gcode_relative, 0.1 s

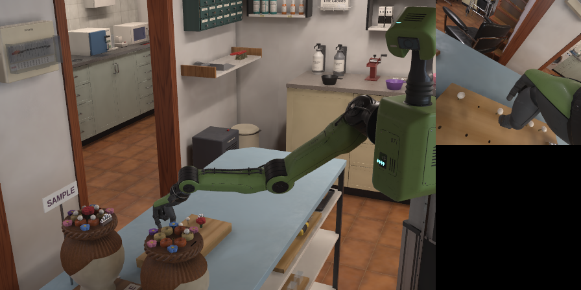R 596 -523 890, 0 0 -100, 52 -85 0, 22, tips 15 21 124, 15 72 126, 7 44 75, -10 40 66. Base. Camera 979 1012 1734, -33 -88 -33, -93 36 -3

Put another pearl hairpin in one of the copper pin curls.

G91 G1 X-0.6 Y-1.3 Z-6.4 A-0.1 B0.0 C0.4 S18.3
M100 (thumb) -0.1 2.9 0.0
M100 (index) 0.3 -5.0 0.0
